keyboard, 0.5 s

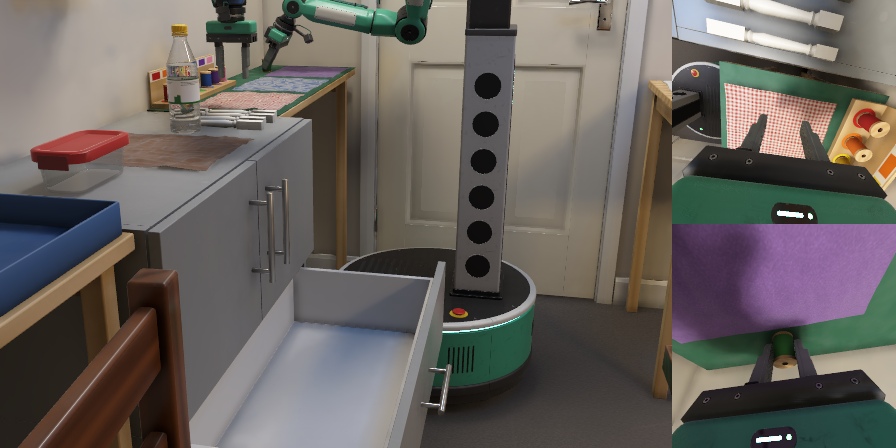R -225 302 2524, -45 88 11, -22 1 -98, 30. L -246 242 1849, 0 100 -1, -98 0 21, 49. Base. Camera 1127, 0 32 95, 100 0 0

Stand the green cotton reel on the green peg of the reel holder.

R> d6 r40 s4 x5
